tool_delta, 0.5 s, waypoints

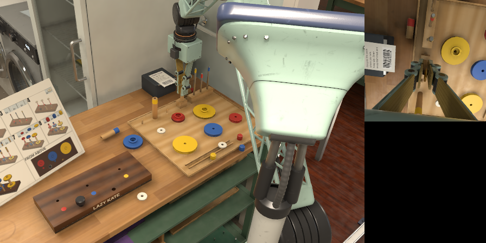R 38 918 1395, 0 100 0, 64 0 -77, 10. Base. Camera 1012, 2 62 79, 100 -4 0

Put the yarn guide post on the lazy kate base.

R453526460500499501490 B500500500
